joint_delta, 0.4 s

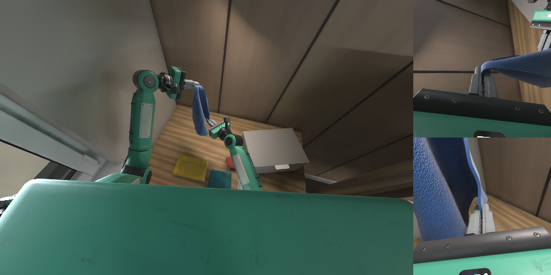R joints 4 -2 -19 95 41 -28 -42, 624 16 1082, 77 60 -22, 62 -79 0, 3. L joints 27 7 -8 112 52 -82 -111, 634 79 1312, 50 -75 -43, -32 30 -90, 3. Torso joints 926. Base. Head 3 58. Camera 124 4 1703, 53 3 -85, 5 -100 0

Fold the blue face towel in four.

R500500500501499499500501 L499484512500489485490502 B500500500 E499500
